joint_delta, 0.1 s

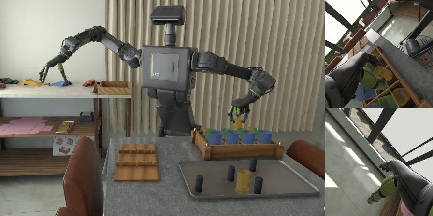R joints 31 120 -37 119 77 -54 63, 354 -524 1008, 0 0 -100, 78 -63 0, 96, tips 15 -12 123, 21 106 124, 4 106 125, -13 107 122, -28 104 102. L joints 110 132 -110 123 113 -85 -77, 165 421 876, 0 0 -100, -36 93 0, 34, tips 15 -20 124, 24 -69 126, 6 -69 125, -10 -43 56, -22 -42 51. Torso joints 375. Base. Camera 1437 520 1219, -91 -35 -24, -37 93 4

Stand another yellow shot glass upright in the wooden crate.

Rt500500500 L498493469488487520488485t502483496i498509498m500507498r500500500l501501501
